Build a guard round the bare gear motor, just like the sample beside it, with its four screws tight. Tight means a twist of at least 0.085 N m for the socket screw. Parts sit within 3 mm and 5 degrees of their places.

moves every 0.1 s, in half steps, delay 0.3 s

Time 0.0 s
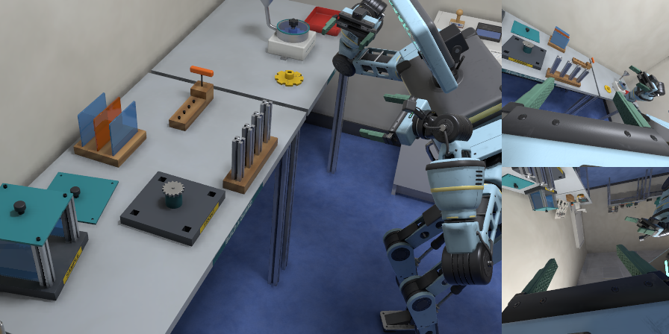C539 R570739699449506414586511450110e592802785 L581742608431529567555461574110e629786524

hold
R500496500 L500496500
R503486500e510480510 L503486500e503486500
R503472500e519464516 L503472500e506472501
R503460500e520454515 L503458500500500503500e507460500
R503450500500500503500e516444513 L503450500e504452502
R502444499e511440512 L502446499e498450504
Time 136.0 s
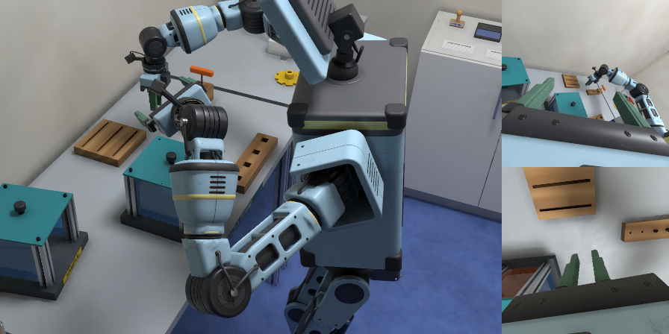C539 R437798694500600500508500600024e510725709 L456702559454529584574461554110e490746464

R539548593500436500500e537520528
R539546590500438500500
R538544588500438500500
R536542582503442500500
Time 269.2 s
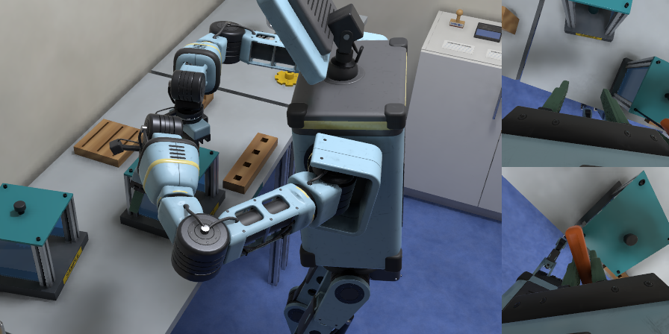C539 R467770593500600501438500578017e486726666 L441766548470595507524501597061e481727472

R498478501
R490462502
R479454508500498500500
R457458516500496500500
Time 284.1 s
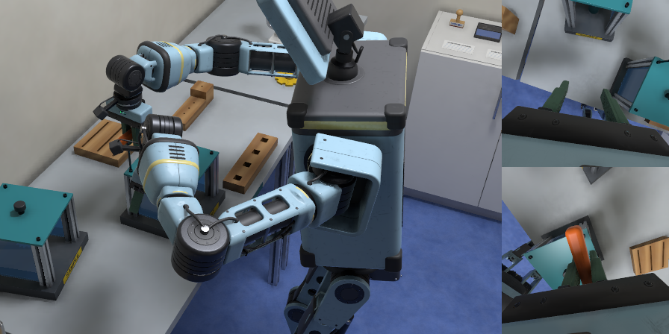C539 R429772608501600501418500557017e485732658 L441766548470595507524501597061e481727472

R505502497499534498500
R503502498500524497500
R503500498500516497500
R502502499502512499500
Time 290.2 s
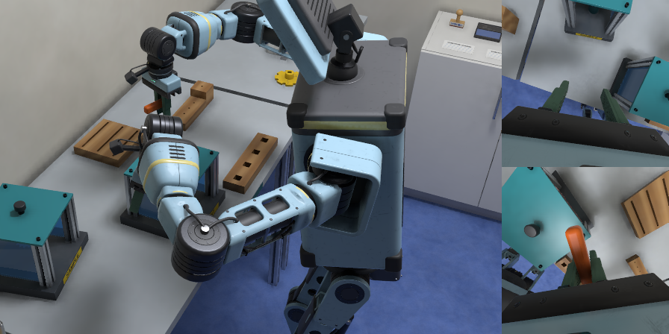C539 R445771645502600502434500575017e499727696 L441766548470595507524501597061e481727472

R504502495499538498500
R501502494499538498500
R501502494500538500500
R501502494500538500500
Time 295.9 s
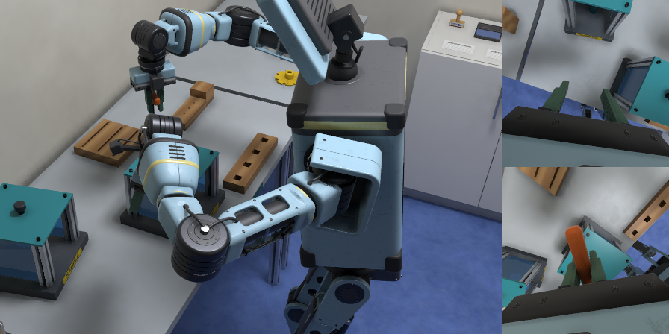C539 R440764639502600498582499557017e495726690 L441766548470595507524501597061e481727472

R499502506500412500500e501498502
R499500506500410500500
R499498506500410500500
R501500504500410500500
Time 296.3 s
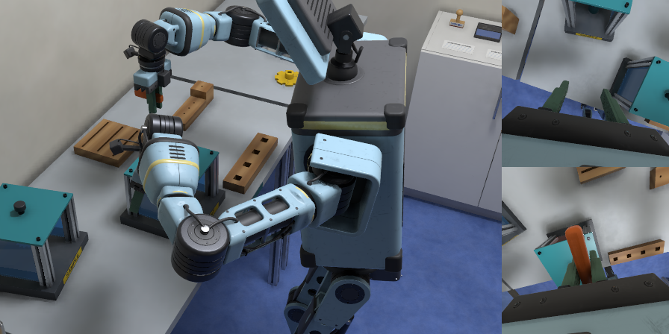C539 R440765640502600499529500596017e495726690 L441766548470595507524501597061e481727472

R501500504501410502500
R499500506501410502500e502496503
R499500506500410500500
R499500506500410500500
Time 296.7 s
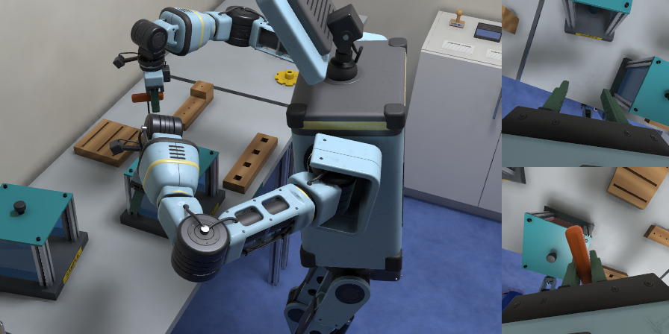C539 R440764641502600500463500593017e496727691 L441766548470595507524501597061e481727472

R499500506500410500500
R499500506500410500500
R499500506500410500500e502496503
R500500503500410500500
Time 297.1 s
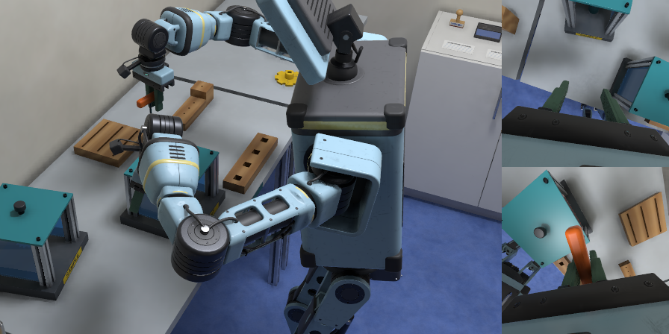C539 R440765642501600501413500550017e496727691 L441766548470595507524501597061e481727472

R500500503500412500500
R499504506500414500500
R499512506500428500500
R500520503500446500500
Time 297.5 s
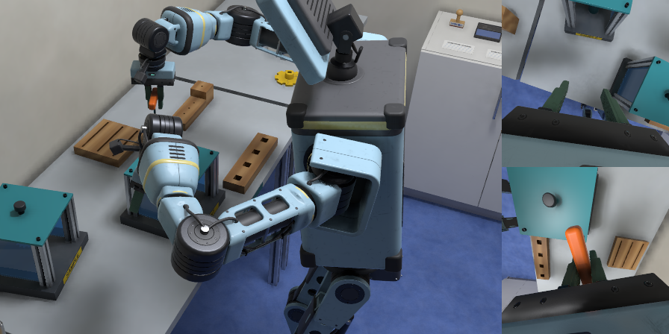C539 R440765643500600501403501477017e496727692 L441766548470595507524501597061e481727472

R500522500500468500500
R500518500500486500500
R500510500
hold
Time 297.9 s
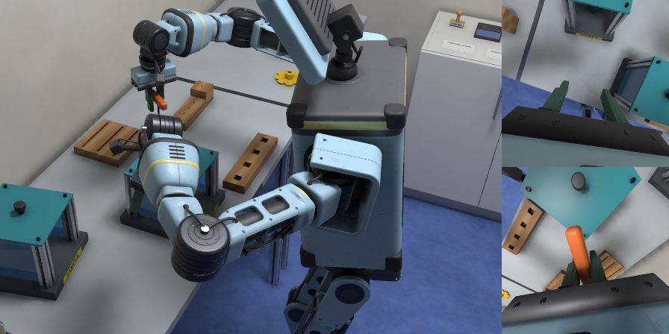C539 R440768644500600501419501441017e497730693 L441766548470595507524501597061e481727472

R500500500500500500500
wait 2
R500502503
R498504504
R496506505
R496506505
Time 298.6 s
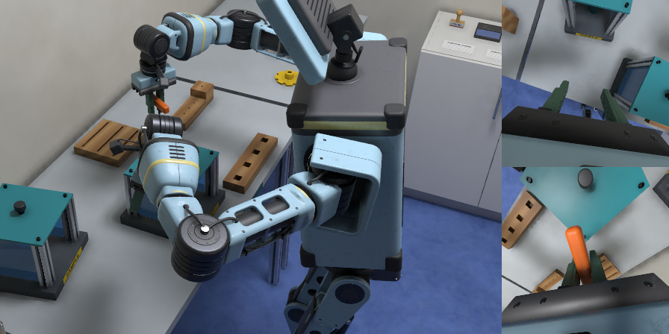C539 R440770644500600501422501438017e497730693 L441766548470595507524501597061e481727472

R498506504
R500506503
Re502494503
R500502500
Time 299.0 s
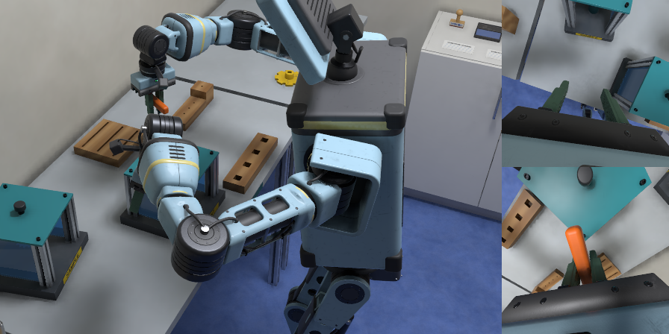C539 R439771645500600501422501438017e497731693 L441766548470595507524501597061e481727472

hold
hold
R502502499500504500500
R503502500500512500500
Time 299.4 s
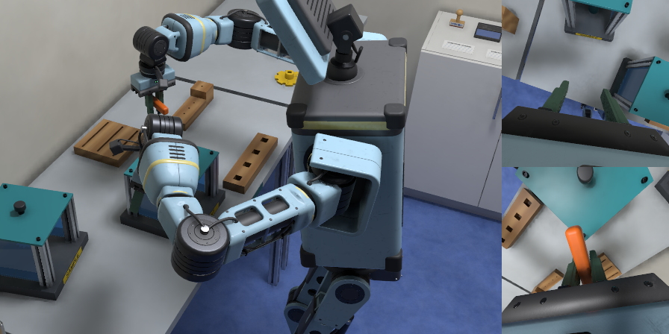C539 R439771646500600501422501438017e497730694 L441766548470595507524501597061e481727472

R504502502500522500500
R504502502500530500500
R505502504500536500500
R505502504499540498500
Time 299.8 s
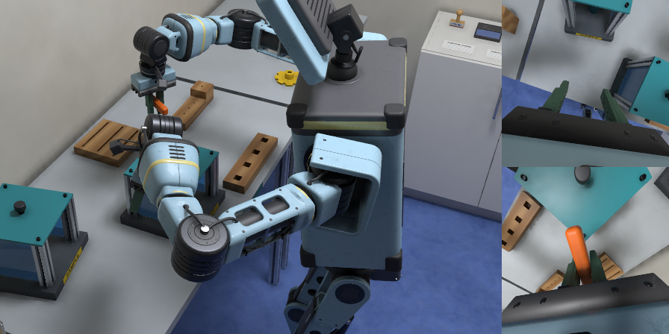C539 R439771646500600501417500445017e497730694 L441766548470595507524501597061e481727472

R507500503499540498500
R507500503500538500500
R507500503502536499500
R507502503502538499500
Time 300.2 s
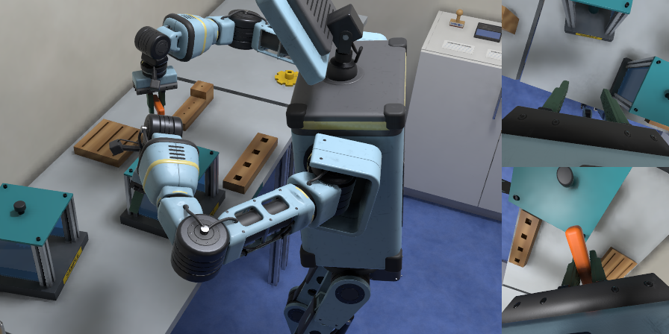C539 R440772646500600501404500471017e498731695 L441766548470595507524501597061e481727472

R507502500502538499500
R507502500500538500500
R507502500499538498500
R507502500500538497500
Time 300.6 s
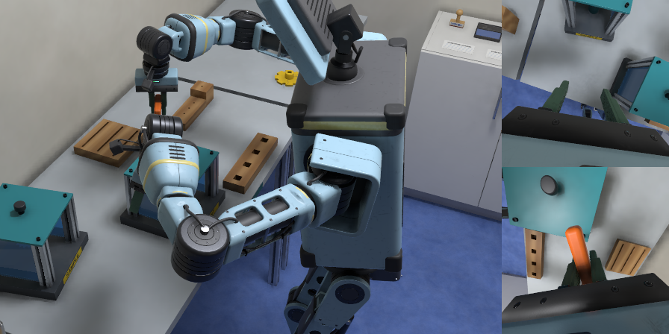C539 R442772646500600501400500499017e498732696 L441766548470595507524501597061e481727471

R507502500502538499500
R507502500502538499500
R506502498500538497500
R506502498500538497500
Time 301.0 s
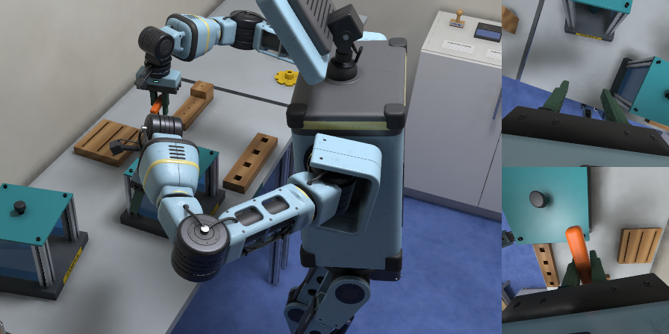C539 R443772646500600501404500527017e499732696 L441766548470595507524501597061e481727472

R506502498502538499500
R508502497500536500500
R508500497500538500500
R505500497500538497500
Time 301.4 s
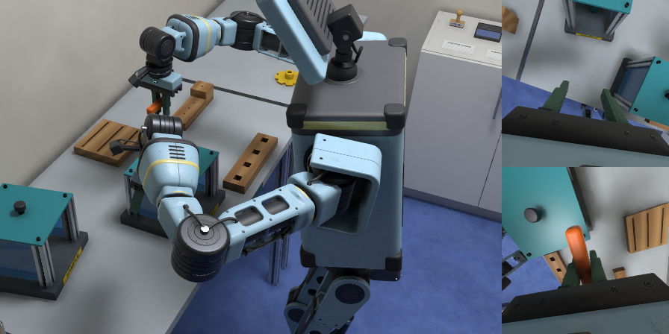C539 R444772646501600501415500553017e499733696 L441766548470595507524501597061e481727472

R505500497500538497500
R505502497499538498500
R505502497500536500500
R504500495500536497500
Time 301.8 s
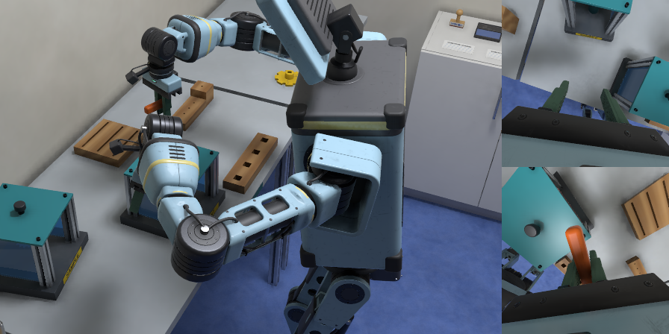C539 R445772645501600501434500575017e499734696 L441766548470595507524501597061e481727472

R504500495500538497500
R504502495500538497500
R504502495500538500500
R504502495500538500500
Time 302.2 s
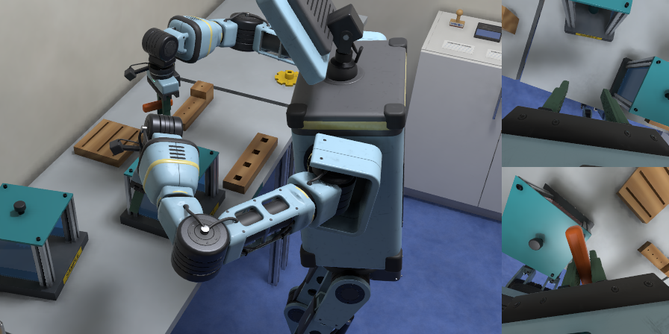C539 R446772644501600500458501591017e499734696 L441766548470595507524501597061e481727472

R503500493500538497500
R503500493500538497500
R503502493500538497500
R501502494499538498500
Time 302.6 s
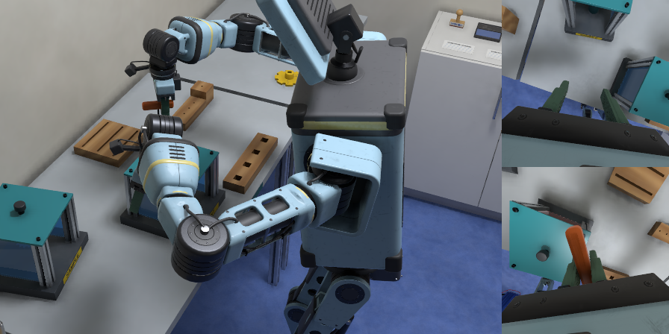C539 R446772642501600500489500599017e499735696 L441766548470595507524501597061e481727472

R501500494499538498500
R501500494499538498500
R500502493500538500500
R500502493500538500500
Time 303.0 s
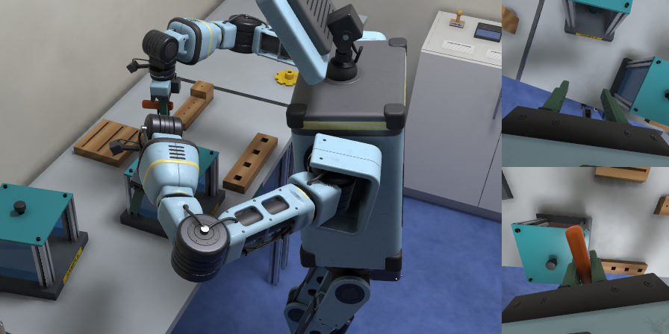C539 R446772641501600499514501599017e498735695 L441766548470595507524501597061e481727472

R498500494500538497500
R498498494499536498500
R499500496499538498500
R498500494500540500500
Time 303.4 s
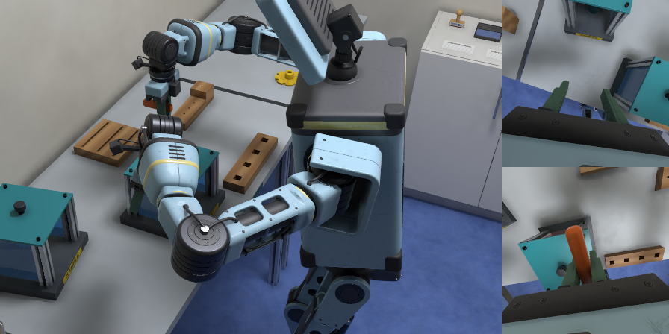C539 R446772640501600499544500590017e497736694 L441766548470595507524501597061e481727472

R499500496499534498500
R500502497499522498500
R500502497499516498500
R500500500500496500500
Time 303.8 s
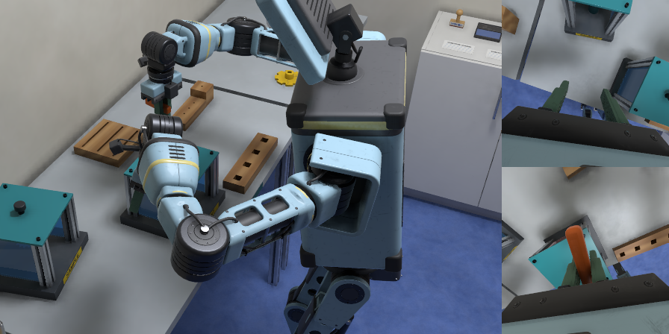C539 R445772639501600499564500577017e497736693 L441766548470595507524501597061e481727472

hold
hold
hold
hold
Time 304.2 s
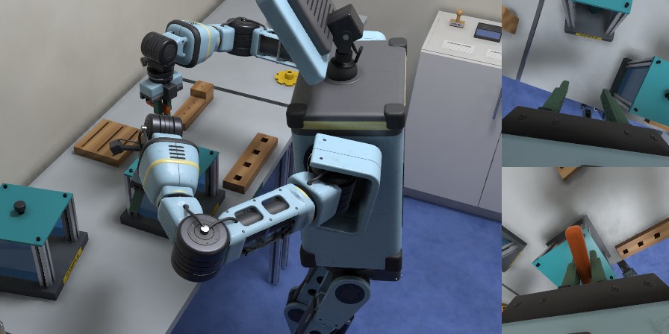C539 R445772639500600499565500576017e497736693 L441766548470595507524501597061e481727472

R500500500500502500500
R500500500500504500500
R499500498500508500500
R499500498500514500500
R499502498500518500500
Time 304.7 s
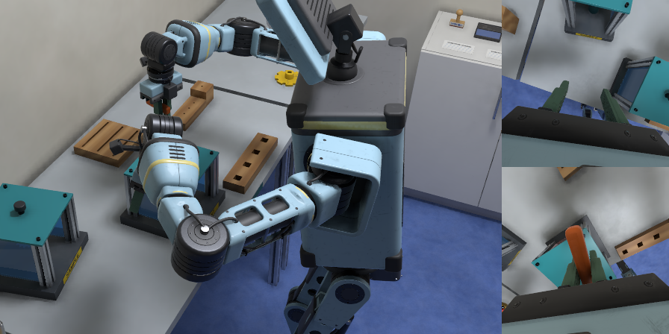C539 R445772639501600499566500575017e497736693 L441766548470595507524501597061e481727472

R499502498500520500500
R500500500500496500500
hold
hold
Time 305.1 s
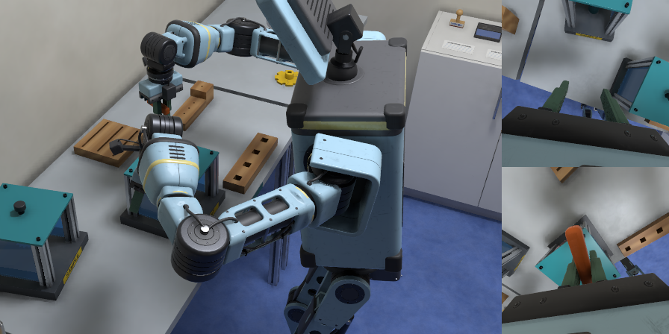C539 R445772638500600499574500567017e497736693 L441766548470595507524501597061e481727472

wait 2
R500498500
R500494500e502484503
R500490500e502476503
R500486500e501478502
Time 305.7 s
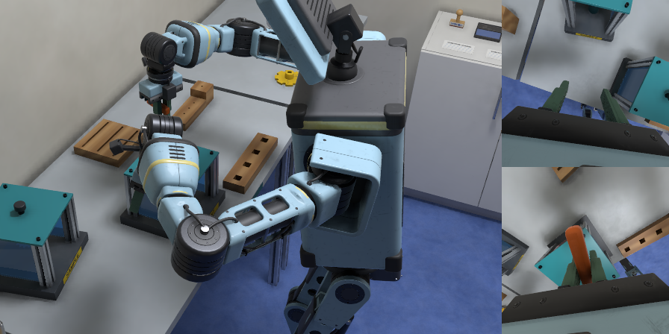C539 R445772639500600499571500571017e497737693 L441766548470595507524501597061e481727472

R500492500e501488502
R500494500
hold
R500496500
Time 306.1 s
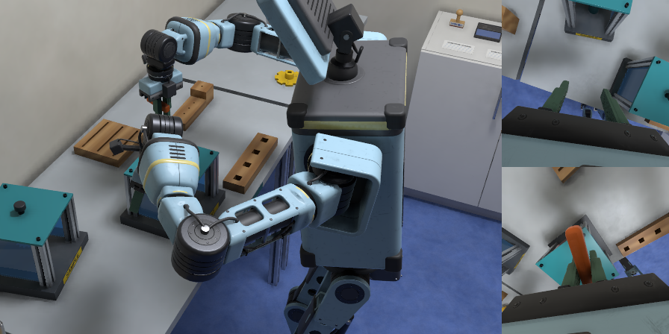C539 R445770638500600499571501571017e497732693 L441766548470595507524501597061e481727472

R501488502
R502480506500498500500e503478505
R503476522e512466516
R507478541500496500500e521474529
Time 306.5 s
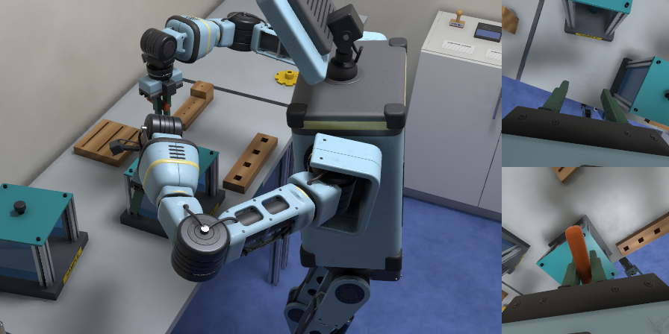C539 R445769639500600499571500571017e497732693 L441766548470595507524501597061e481727472

R514492568500494500500
R516508589500492500500
R519520599500490500500
R519524604500490500500
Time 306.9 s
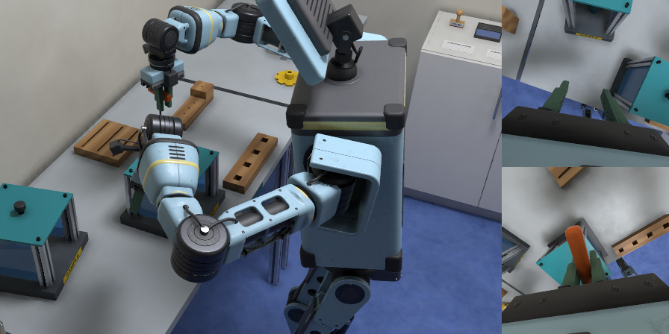C539 R447765647500600499568501573017e501727699 L441766548470595507524501597061e481727471

R519526604502490499500
R518524602502490499500
R520526601500490500500e557506543
R518526602500490500500
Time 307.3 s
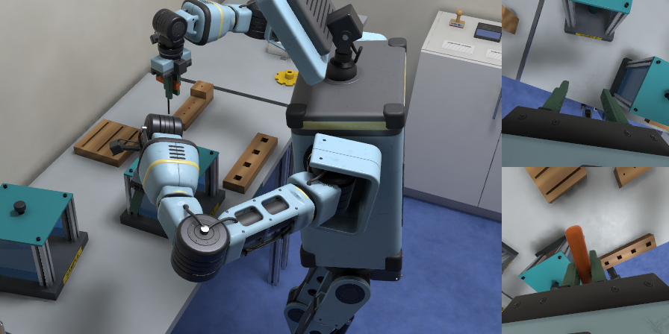C539 R451770672500600499562501579017e513731712 L441766548470595507524501597061e481727471

R519524604500490500500
R521526603502492499500
R521524603502492499500
R519524604500490500500
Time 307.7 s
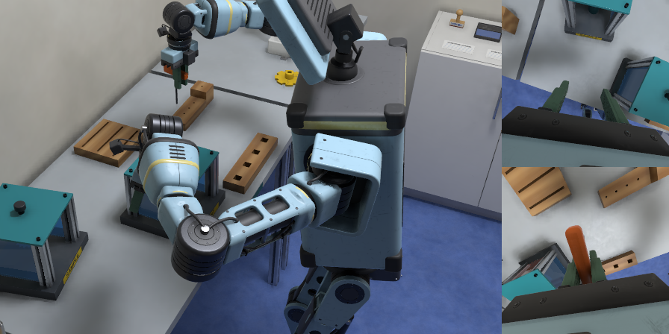C539 R455775691501600498556501583017e525733721 L441766548470595507524501597061e481727471

R519526604500490500500
R519526604502490499500e532500514
R518526602502490499500
R518524602500490500500
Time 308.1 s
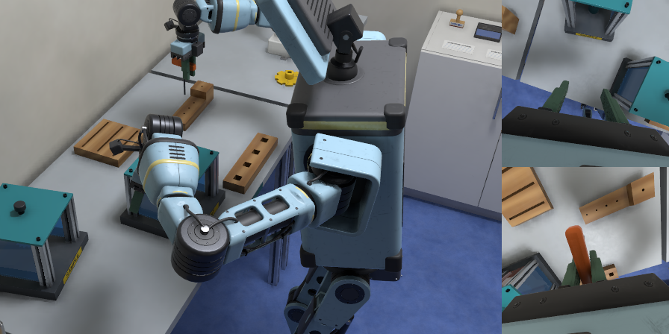C539 R459781714501600498551501586017e534735725 L441766548470595507524501597061e481727471

R519524604501490502500
R520526601503490500500
R520528598502492499500
R517530591500492500500
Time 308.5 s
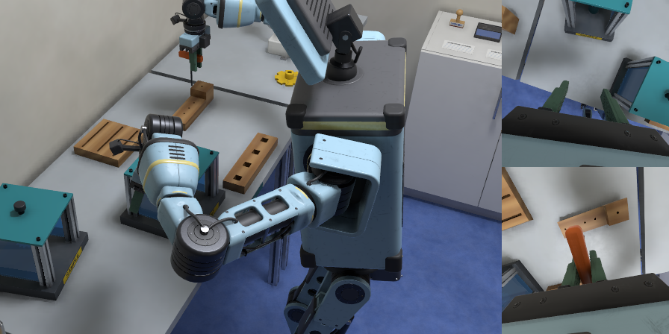C539 R462786736501600498544501590017e538736727 L441766548470595507524501597061e481727471

R512538570500492500500
R509542547
R505536524503498500500
R500526507
